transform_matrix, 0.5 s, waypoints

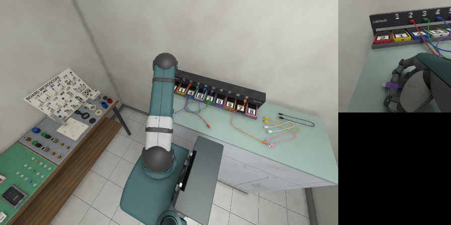R 237 -393 -3, 65 -30 -70, -41 -91 0, 0, tips 18 35 106, 23 58 107, 6 44 70. Base. Head -66 55. Camera -31 107 784, 23 -52 -82, -91 -41 0
matrix: 0.637 -0.408 0.654 0.237 -0.282 -0.913 -0.296 -0.393 0.718 0.004 -0.696 -0.003; gripper: 0.000; thumb: 0.018 0.035 0.106; index: 0.023 0.058 0.107; middle: 0.006 0.044 0.070
base: 0.000 0.000 0.000
head: -1.151 0.959

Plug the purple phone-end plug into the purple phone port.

matrix: 0.636 -0.407 0.655 0.238 -0.283 -0.913 -0.293 -0.394 0.718 0.001 -0.696 0.023; thumb: 0.020 0.055 0.094; index: 0.023 0.040 0.095; middle: 0.007 0.044 0.065
